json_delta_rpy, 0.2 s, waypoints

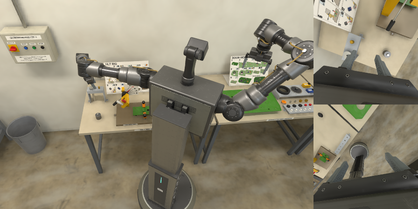R 409 -285 652, 0 0 -100, 0 -100 0, 110. L 151 804 259, 24 -7 -97, -73 -67 -13, 56. Base. Camera -748 -230 1341, 63 32 -71, 47 -88 3

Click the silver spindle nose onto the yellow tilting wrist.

{"right": {"position": {"x": 0.0, "y": -0.2, "z": -0.1}}, "left": {"position": {"x": 5.7, "y": 16.8, "z": 0.8}, "rotation": {"roll": -0.5, "pitch": 1.7, "yaw": 16.5}}}
